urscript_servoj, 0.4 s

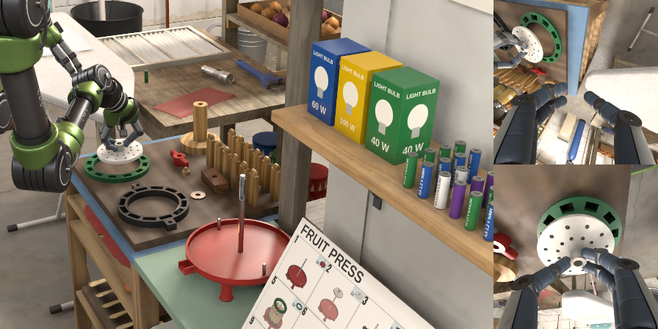R joints -56 9 96 -29 -71 -106, 403 214 903, 5 36 -93, -99 15 0, 13, tips 0 -14 142, 12 16 145, -12 16 145. L joints 52 -7 139 0 -100 -126, 349 450 1034, 46 -26 -85, -4 95 -31, 24, tips 0 21 146, 12 -20 147, -12 -20 147. Torso joints 681. Base. Camera -115 -1528 1773, 41 79 -46, 90 -44 3
servoj([-0.9861, 0.1547, 1.6829, -0.5117, -1.2461, -1.8470]) # right
rq_move(229) # right
set_thumb([0.000, -0.014, 0.142]) # right
set_index([0.012, 0.016, 0.145]) # right
set_middle([-0.012, 0.016, 0.145]) # right
servoj([0.9145, -0.1137, 2.4180, 0.0040, -1.7498, -2.2059]) # left
rq_move(207) # left
set_thumb([0.000, 0.021, 0.146]) # left
set_index([0.012, -0.020, 0.147]) # left
set_middle([-0.012, -0.020, 0.147]) # left
set_torso([0.681])
set_base([0.000, 0.000, 0.0000])

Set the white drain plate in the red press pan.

servoj([-0.8202, 0.0262, 1.9803, -0.4472, -1.3658, -1.9967]) # right
rq_move(255) # right
set_thumb([0.000, 0.008, 0.131]) # right
set_index([0.012, -0.004, 0.136]) # right
set_middle([-0.012, -0.004, 0.136]) # right
servoj([0.9151, -0.1134, 2.4169, 0.0042, -1.7492, -2.2063]) # left
rq_move(206) # left
set_thumb([0.000, 0.020, 0.146]) # left
set_base([0.000, 0.000, 0.0001])
